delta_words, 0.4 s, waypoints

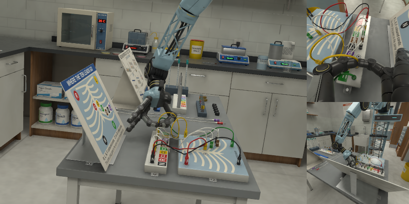R 58 433 1392, 8 63 -77, -100 0 -10, 0, tips 0 -11 158, 30 108 170, 0 7 160, -30 107 171. Camera 1298, 2 24 97, 100 -9 0

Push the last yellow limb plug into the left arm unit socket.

R right 1 down 12 away 1 tipaway 0t500512493i500502498m500482489r500498501
